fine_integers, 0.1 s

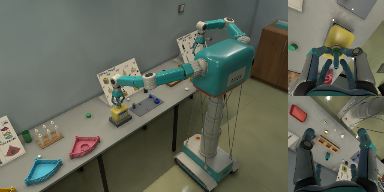R 360 -133 382, 0 1 -100, 0 100 1, 126, tips 0 -73 123, 72 0 123, 0 72 123, -72 0 123. L 401 691 181, 1 1 -100, -25 -97 -1, 33, tips 0 23 123, 23 0 123, 0 -23 123, -24 0 123. Base. Camera -981 1430 1396, 65 -47 -60, -60 -80 -3
36032,-13313,38190,-9,-31384,-163,12610,0,-7258,12320,7239,0,12327,0,7240,12327,-7240,0,12327,40133,69111,18066,-31076,3974,-145,3348,0,2347,12331,2324,0,12300,0,-2341,12293,-2355,0,12300,0,0,0

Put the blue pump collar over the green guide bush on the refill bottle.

36017,-13339,38197,-10,-31391,-167,12610,0,-7253,12323,7235,0,12329,0,7235,12329,-7235,0,12329,40077,68872,21606,-31164,3158,-141,3527,0,2404,12328,2370,0,12313,0,-2388,12306,-2362,0,12314,0,0,0
